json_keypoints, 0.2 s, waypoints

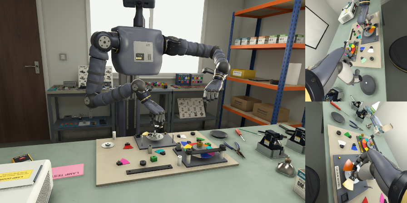R 353 -26 87, -1 -1 -100, 77 63 -1, 9, tips 15 30 125, 15 64 126, 7 44 67, -10 41 59, -22 41 54. L 401 271 188, 0 0 -100, -34 94 0, 17, tips 17 -25 106, 17 -69 108, 6 -44 74, -10 -40 66, -22 -39 60. Base. Camera 1148 -489 444, -85 47 -24, 47 88 3
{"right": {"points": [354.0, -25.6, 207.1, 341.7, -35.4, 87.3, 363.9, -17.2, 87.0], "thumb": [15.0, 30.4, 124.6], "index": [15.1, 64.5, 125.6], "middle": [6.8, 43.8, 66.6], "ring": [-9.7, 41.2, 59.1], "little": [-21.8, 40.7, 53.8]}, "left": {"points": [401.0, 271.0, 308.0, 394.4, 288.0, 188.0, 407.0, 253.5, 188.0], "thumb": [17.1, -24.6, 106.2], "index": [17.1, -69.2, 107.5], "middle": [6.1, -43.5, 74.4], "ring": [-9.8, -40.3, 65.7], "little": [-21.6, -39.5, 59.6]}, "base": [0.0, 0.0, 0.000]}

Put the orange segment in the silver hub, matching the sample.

{"right": {"points": [353.5, -21.4, 190.0, 344.9, -27.1, 70.1, 361.5, -16.0, 70.0], "thumb": [16.0, 38.2, 122.7], "index": [16.1, 56.8, 123.8], "middle": [6.7, 43.7, 66.2], "ring": [-9.8, 41.2, 58.9], "little": [-21.6, 41.0, 53.6]}, "left": {"points": [401.2, 269.9, 308.0, 394.5, 287.3, 188.0, 407.2, 252.4, 188.0], "thumb": [16.9, -24.4, 106.8], "index": [16.4, -69.4, 107.7], "middle": [6.1, -43.3, 74.4], "ring": [-9.8, -40.4, 65.1], "little": [-21.3, -39.6, 59.8]}}
